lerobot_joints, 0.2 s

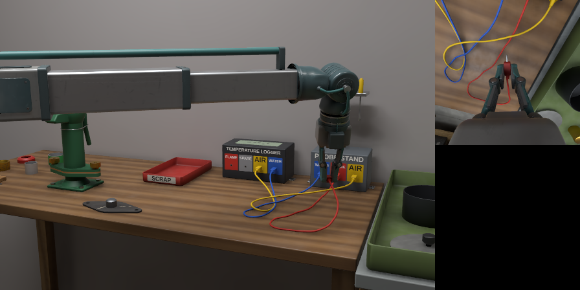R joints -22 90 238 206 14 -86 -75, 880 399 87, -3 26 -97, 99 12 0, 12. Torso joints 674. Base. Camera 791 -766 400, -14 97 -21, 99 14 -1
{"j1.pos": -22.2, "j2.pos": 90.1, "j3.pos": 237.9, "j4.pos": 206.1, "j5.pos": 14.4, "j6.pos": -86.1, "j7.pos": -75.3, "grip.pos": 12, "t1.pos": 674.4, "forward.pos": 0.0, "left.pos": 0.0, "turn_left.pos": 0.0}

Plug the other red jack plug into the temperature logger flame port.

{"j1.pos": -25.6, "j2.pos": 90.4, "j3.pos": 218.6, "j4.pos": 187.2, "j5.pos": 13.9, "j6.pos": -84.9, "j7.pos": -67.6, "grip.pos": 0, "t1.pos": 674.3, "forward.pos": 0.0, "left.pos": 0.0, "turn_left.pos": 0.0}
